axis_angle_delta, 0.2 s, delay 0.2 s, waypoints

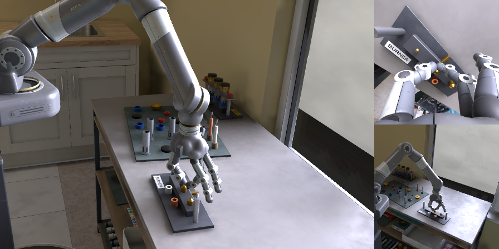R 411 -422 59, 2 1 -100, 41 -91 0, 0, tips 0 -11 173, 30 95 176, 0 8 175, -30 94 177. Base. Camera -283 -1272 759, 57 71 -42, 80 -60 6

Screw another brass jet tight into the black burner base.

position: 0.0 0.0 0.0; rotation: -0.28 0.60 0.75 0.8; gripper: 0.0; thumb: 0.0 1.1 -0.5; index: 0.0 0.0 0.0; middle: 0.0 -1.9 -1.0; ring: 0.0 0.0 0.0
base: 0.0 0.0 0.1
